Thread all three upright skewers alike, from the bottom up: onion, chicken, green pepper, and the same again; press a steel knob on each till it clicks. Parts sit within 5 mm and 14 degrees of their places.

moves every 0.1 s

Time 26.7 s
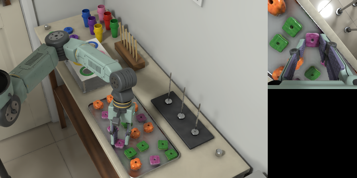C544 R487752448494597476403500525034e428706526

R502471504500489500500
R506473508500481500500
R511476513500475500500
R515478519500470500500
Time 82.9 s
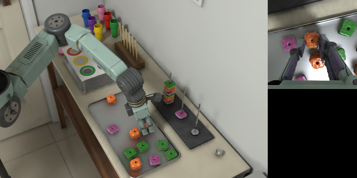C544 R511750462523597506526500403034e432685521

R507463502500497500500
R515459505500495500500
R522460508500494500500
R527461510500493500500
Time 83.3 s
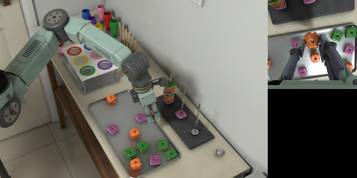C544 R515735463523597507531500405034e434678518

R528464510500494500500
R529464510501494500500
R529464510501493500500
R529463510500493499500
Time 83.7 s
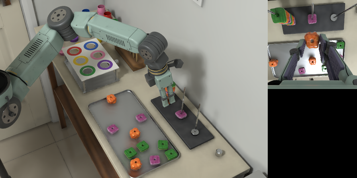C544 R527719468521597510540500408034e441671511

R525468510500494499500
R519476508501496499500
R512485504501498499500
R505494502
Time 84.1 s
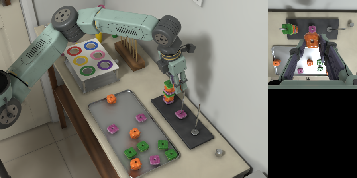C544 R537707471521597511547500412034e446667505

R501499501
hold
hold
hold
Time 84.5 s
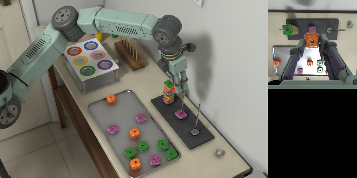C544 R538706471521597511547500412034e446667505

R508500505
R516501509
R515502508
R509502504
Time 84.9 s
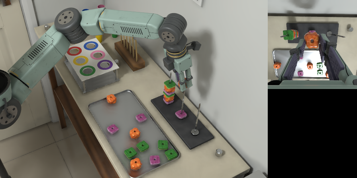C544 R542707474521597511547500412034e449668503

R504503502
R501505501
R500508500
R500510500
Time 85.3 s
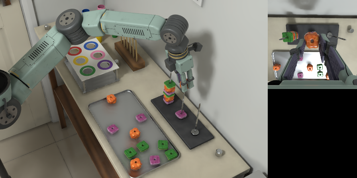C544 R543709475521597511547500412034e449669503

R500517500
R500526500
R500536500
R500543500
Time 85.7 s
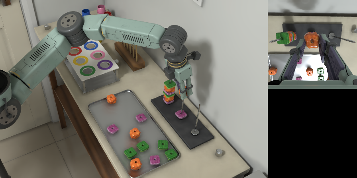C544 R543717474521597511547500412034e449674505

R500545501
R499546501
R499538500
R500530500
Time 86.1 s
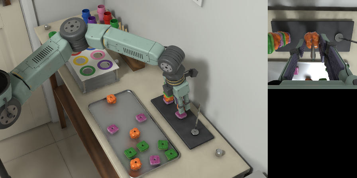C544 R543738474521597512547500412034e449682508

R500518500
R500508500
R500502500
hold
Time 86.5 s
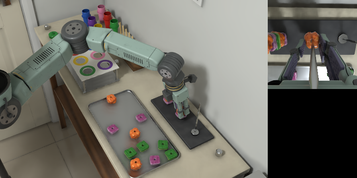C544 R543744474521597511547500412034e450684509

hold
R500500500500499500510
hold
hold
hold
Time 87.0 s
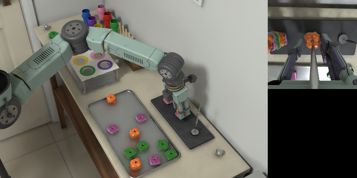C544 R543744474521597512548500412044e450684509

hold
hold
R496493499
R491480495
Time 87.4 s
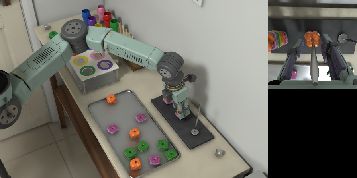C544 R543743474521597512548500412044e449684509

R480476488
R469485480e487491508
R463498474500498501500
R462506469500497501500
